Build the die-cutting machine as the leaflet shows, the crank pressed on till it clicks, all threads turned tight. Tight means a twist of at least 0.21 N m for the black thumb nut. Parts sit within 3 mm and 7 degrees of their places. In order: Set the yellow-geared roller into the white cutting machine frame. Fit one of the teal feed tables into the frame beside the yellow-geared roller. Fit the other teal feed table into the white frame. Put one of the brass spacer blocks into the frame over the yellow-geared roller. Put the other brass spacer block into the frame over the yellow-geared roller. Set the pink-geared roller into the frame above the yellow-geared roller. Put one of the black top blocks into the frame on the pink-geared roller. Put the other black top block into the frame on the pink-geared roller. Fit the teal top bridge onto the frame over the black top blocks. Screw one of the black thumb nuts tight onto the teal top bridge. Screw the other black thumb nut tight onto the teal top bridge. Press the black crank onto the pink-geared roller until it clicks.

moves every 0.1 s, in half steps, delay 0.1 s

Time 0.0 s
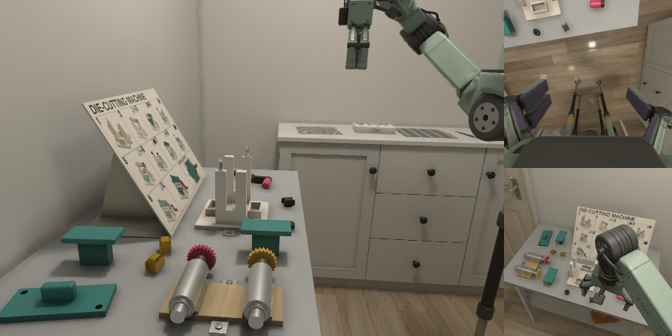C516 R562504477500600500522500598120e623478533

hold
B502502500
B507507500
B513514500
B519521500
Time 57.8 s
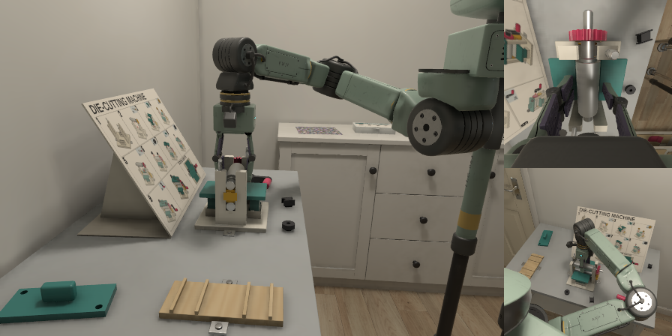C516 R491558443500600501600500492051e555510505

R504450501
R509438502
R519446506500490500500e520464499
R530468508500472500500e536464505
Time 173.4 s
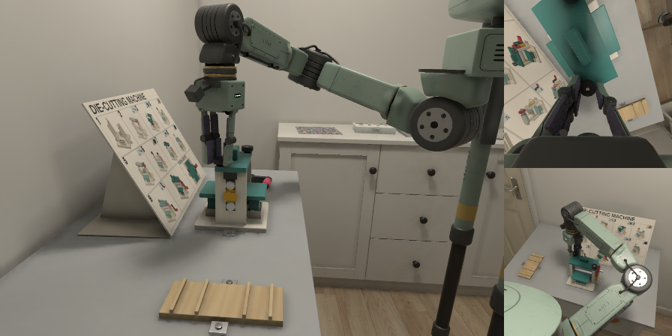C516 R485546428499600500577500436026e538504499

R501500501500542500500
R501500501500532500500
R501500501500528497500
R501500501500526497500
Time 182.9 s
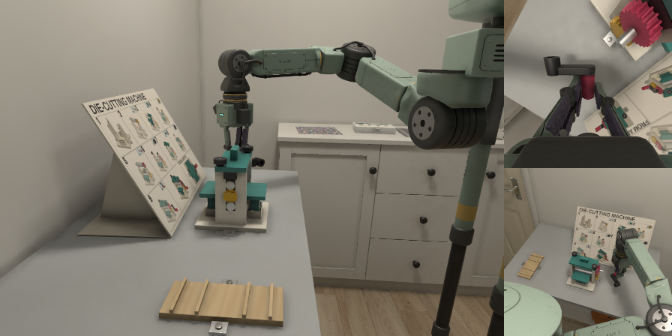C516 R488562486500600500416500445021e572500520

R478488491500566500500e480502493
R480486493500564500500
R483488492500554500500
R486492495500544500500e486502495
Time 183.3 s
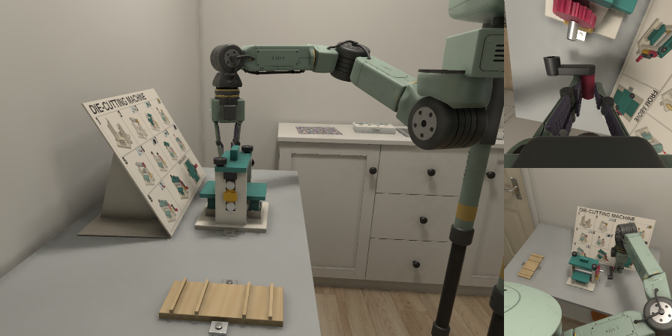C516 R484560485500600500401500489021e568498517

R490494496500532500500e489514501
R494498497500518500500e492516503
R496498499500510500500
hold
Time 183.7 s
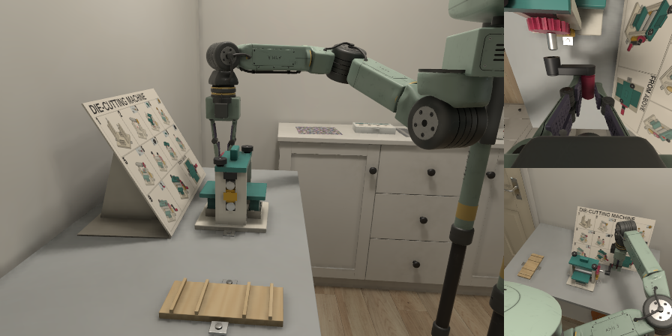C516 R482559484500600500400500506021e566501518

R500500500500502500500
hold
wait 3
R499500499
R497500495
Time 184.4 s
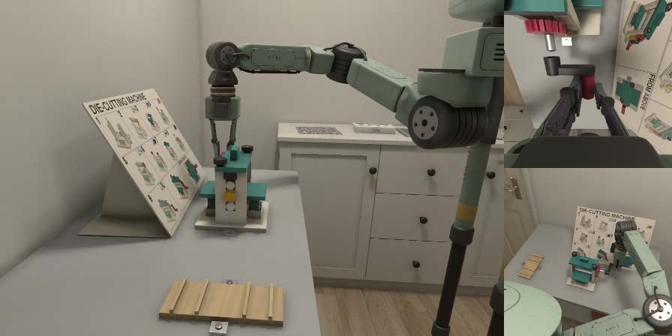C516 R482559484500600500400500507021e565501518

R498500490
R499500489
R499498489
R499498489
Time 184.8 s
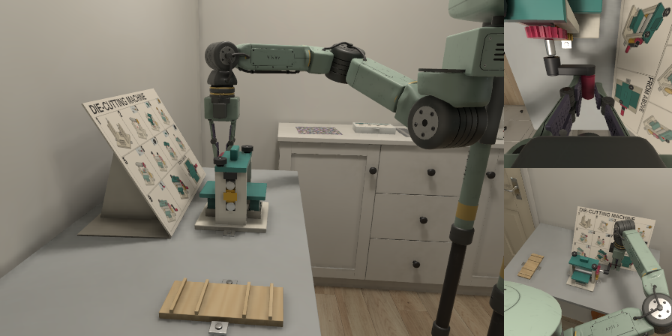C516 R481559482500600500400500507021e564500517

R499500489
R498500487
R498500490
R498500490
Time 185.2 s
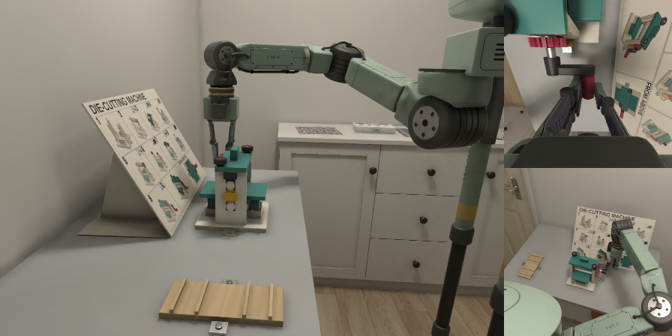C516 R481559479500600500400500507021e563500516

R499500489
R499500489
R499498489
R499498489
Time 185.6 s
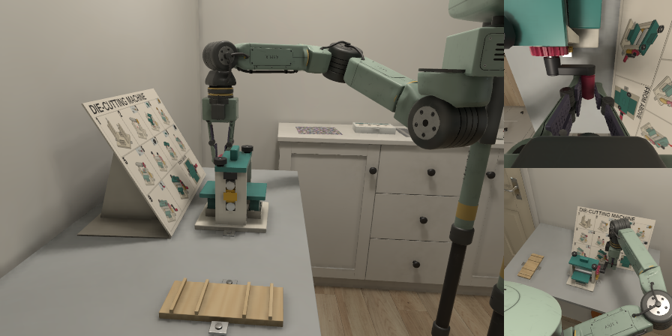C516 R481559477500600500400500507021e562500516

R501500487
R501500484
R499498483
R500500500
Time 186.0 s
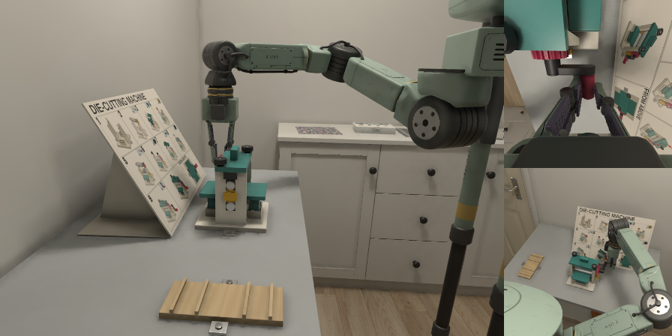C516 R481559477500600500400500507021e562499516

hold
hold
hold
hold
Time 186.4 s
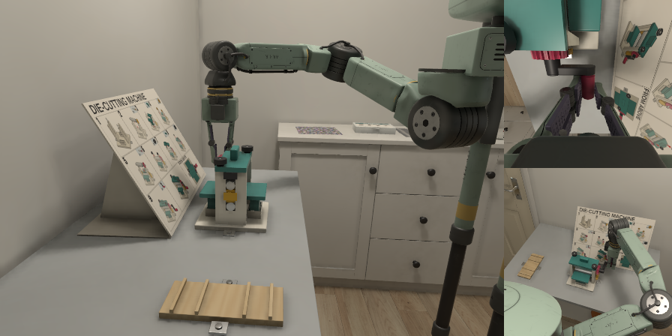C516 R481559477500600500400500507021e562499515

hold
R500498500
R502498504
R502498507
hold
R500500506
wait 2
R500500503500500500508
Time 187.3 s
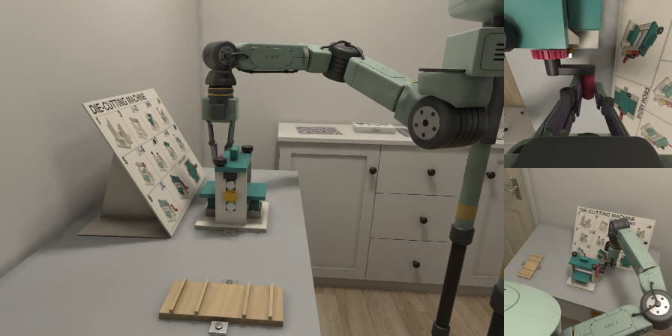C516 R481559477500600500400500507021e563500516

R500500500
R500506500
R500512500
R503522500
